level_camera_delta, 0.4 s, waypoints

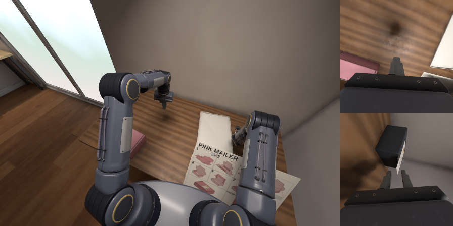R 622 724 443, 91 24 33, 13 -94 31, 28. L -37 588 559, 0 100 0, 98 0 -21, 0. Base. Head 11 49. Camera 805, 0 76 65, 100 0 0

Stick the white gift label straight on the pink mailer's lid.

R530503511500500500500 L500500500500500500501 B500500500 E499500
